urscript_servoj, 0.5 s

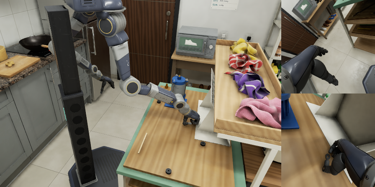R joints 49 20 -44 44 25 -23 -13, 508 -357 811, 1 0 -100, 99 -17 1, 14, tips 17 26 106, 17 67 107, 7 44 74, -10 40 66, -22 39 60. L joints 2 -39 12 80 35 -5 -26, 191 289 797, 0 0 -100, -96 -29 0, 96, tips 15 12 123, 21 -106 124, 4 -106 125, -13 -107 122, -28 -104 102. Torso joints 815. Base. Camera -230 -1092 1655, 39 75 -53, 89 -45 2
servoj([0.8572, 0.3544, -0.7670, 0.7738, 0.4349, -0.4045, -0.2196]) # right
rq_move(218) # right
set_thumb([0.017, 0.026, 0.106]) # right
set_index([0.017, 0.067, 0.107]) # right
set_middle([0.007, 0.044, 0.074]) # right
set_ring([-0.010, 0.040, 0.066]) # right
set_little([-0.022, 0.039, 0.060]) # right
servoj([0.0302, -0.6858, 0.2169, 1.3894, 0.6129, -0.0879, -0.4483]) # left
rq_move(0) # left
set_thumb([0.015, 0.012, 0.123]) # left
set_index([0.021, -0.106, 0.124]) # left
set_middle([0.004, -0.106, 0.125]) # left
set_ring([-0.013, -0.107, 0.122]) # left
set_little([-0.028, -0.104, 0.102]) # left
set_torso([0.815])
set_base([0.000, 0.000, 0.0000])

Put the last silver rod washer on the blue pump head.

servoj([0.8543, 0.3554, -0.7676, 0.7670, 0.4371, -0.4002, -0.2194]) # right
rq_move(240) # right
set_thumb([0.017, 0.031, 0.106]) # right
set_index([0.018, 0.059, 0.108]) # right
set_little([-0.021, 0.039, 0.059]) # right
